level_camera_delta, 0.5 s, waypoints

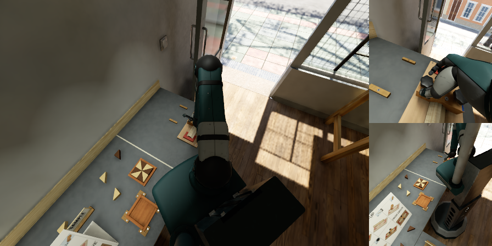R 51 876 601, -39 89 23, 51 0 86, 29, tips 15 16 125, 15 77 126, 6 43 74. Base. Head -31 58. Camera 958, 0 84 53, 100 0 0

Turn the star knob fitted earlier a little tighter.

R528477482500460456501t500501500i500500500m500500500 B500500500
